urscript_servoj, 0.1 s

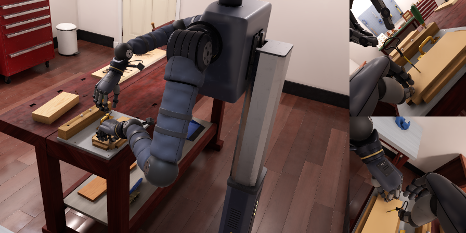R joints 66 22 -90 94 75 -49 -12, 455 62 159, -2 -3 -100, 13 99 -3, 29, tips 15 25 124, 21 69 126, 4 69 126, -13 69 121, -27 72 109. L joints -6 30 -40 108 -22 -33 49, 432 99 38, 36 -13 -92, -87 32 -38, 1, tips 15 -39 124, 21 -55 126, 4 -55 125, -12 -56 122, -28 -58 109. Torso joints 917. Base. Camera -295 1071 848, 36 -79 -50, -89 -46 7
servoj([1.1596, 0.3763, -1.5649, 1.6460, 1.3084, -0.8527, -0.2032]) # right
rq_move(177) # right
set_thumb([0.015, 0.025, 0.124]) # right
set_index([0.021, 0.069, 0.126]) # right
set_middle([0.004, 0.069, 0.126]) # right
set_ring([-0.013, 0.069, 0.121]) # right
set_little([-0.027, 0.072, 0.109]) # right
servoj([-0.1094, 0.5264, -0.7063, 1.8873, -0.3895, -0.5685, 0.8471]) # left
rq_move(252) # left
set_thumb([0.015, -0.039, 0.124]) # left
set_index([0.021, -0.055, 0.126]) # left
set_middle([0.004, -0.055, 0.125]) # left
set_ring([-0.012, -0.056, 0.122]) # left
set_little([-0.028, -0.058, 0.109]) # left
set_torso([0.917])
set_base([0.000, 0.000, 0.0000])

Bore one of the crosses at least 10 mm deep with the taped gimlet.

servoj([1.1648, 0.3226, -1.5294, 1.4854, 1.6385, -0.9742, -0.7696]) # right
set_ring([-0.013, 0.070, 0.121]) # right
set_little([-0.027, 0.071, 0.109]) # right
servoj([-0.1110, 0.5243, -0.7080, 1.8687, -0.3905, -0.5621, 0.8483]) # left
rq_move(203) # left
set_thumb([0.014, -0.021, 0.127]) # left
set_index([0.021, -0.055, 0.125]) # left
set_base([0.000, 0.000, 0.0002])
